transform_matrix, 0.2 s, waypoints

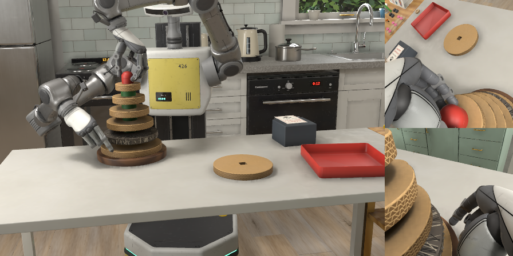R 630 -163 841, -30 49 -82, 87 49 -2, 52, tips 11 4 134, 16 97 135, 7 47 81, -10 43 72. L 566 -94 1051, -2 -22 -97, -7 -97 22, 31, tips 14 -26 134, 26 -72 136, 6 -74 135, -11 -47 60. Base. Camera 1946 226 1240, -96 -8 -25, -8 100 -2
right matrix: -0.392 0.871 -0.295 0.630 0.722 0.490 0.488 -0.163 0.570 -0.022 -0.822 0.841; gripper: 0.052; thumb: 0.011 0.004 0.134; index: 0.016 0.097 0.135; middle: 0.007 0.047 0.081; ring: -0.010 0.043 0.072
left matrix: 0.997 -0.074 -0.023 0.566 -0.078 -0.972 -0.224 -0.094 -0.006 0.225 -0.974 1.051; gripper: 0.031; thumb: 0.014 -0.026 0.134; index: 0.026 -0.072 0.136; middle: 0.006 -0.074 0.135; ring: -0.011 -0.047 0.060
base: 0.000 0.000 0.000

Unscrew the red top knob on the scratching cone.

right matrix: -0.397 0.871 -0.290 0.629 0.719 0.491 0.492 -0.162 0.571 -0.013 -0.821 0.838; gripper: 0.051; thumb: 0.011 0.005 0.133; index: 0.017 0.097 0.135
left matrix: 0.996 -0.080 -0.030 0.566 -0.085 -0.971 -0.222 -0.094 -0.012 0.224 -0.975 1.051; gripper: 0.016; thumb: 0.014 -0.033 0.133; index: 0.026 -0.068 0.135; middle: 0.006 -0.071 0.134; ring: -0.011 -0.046 0.060
